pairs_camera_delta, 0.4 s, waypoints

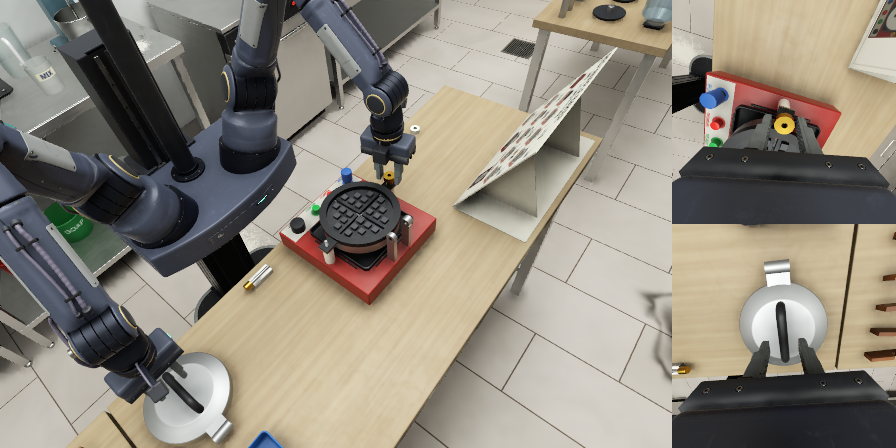R -307 294 780, 12 62 78, -63 65 -42, 41. L 123 -112 984, 12 62 78, 87 32 -39, 35. Base. Camera 1692, -12 -61 -78

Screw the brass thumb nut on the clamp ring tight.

R: position x=-1 y=+0 z=+0 | L: position x=+0 y=+0 z=+0 rotation rx=-6.1 ry=-31.8 rz=-40.1
